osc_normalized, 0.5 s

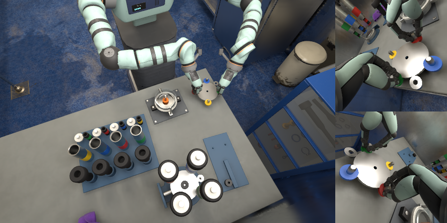R 558 73 839, 0 0 -100, 100 10 0, 2, tips 12 30 104, 21 47 105, 5 42 104. L 600 181 840, 0 -1 -100, -67 74 0, 2, tips 12 -30 104, 20 -42 105, 4 -47 105. Base. Camera 941 -194 1578, -40 13 -91, 36 93 -2

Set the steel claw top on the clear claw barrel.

[-0.100, 0.064, 0.004, 0.009, -0.006, -0.525, 1.00, 0.000, 0.000, 0.000, 0.000, 0.000, 0.000, 0.000, 0.000, 0.000, 0.102, -0.061, 0.000, 0.003, -0.003, -0.522, 1.00, 0.000, 0.000, 0.000, 0.000, 0.000, 0.000, 0.000, 0.000, 0.000, 0.000, 0.000, 0.000]
